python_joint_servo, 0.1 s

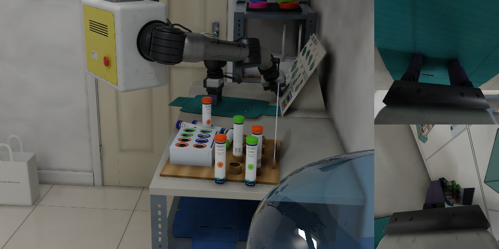R joints 80 -6 -112 36 76 -40 12, 746 45 894, 57 14 -81, 62 -73 30, 0. L joints 79 35 -104 105 75 -73 24, 474 141 875, 1 0 -100, -76 -65 -1, 60. Torso joints 363. Base. Camera -741 -1607 1528, 49 80 -34, 85 -53 0
right.servo_j([1.389, -0.108, -1.949, 0.621, 1.322, -0.698, 0.202])
right.gripper.move(0.000)
left.servo_j([1.379, 0.610, -1.816, 1.830, 1.312, -1.270, 0.416])
left.gripper.move(0.060)
torso.move(0.363)
base.move(0.000, 0.000, 0.000)

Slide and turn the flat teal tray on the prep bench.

right.servo_j([1.385, -0.106, -1.951, 0.589, 1.320, -0.687, 0.175])
left.servo_j([1.359, 0.604, -1.829, 1.814, 1.289, -1.252, 0.415])
torso.move(0.362)
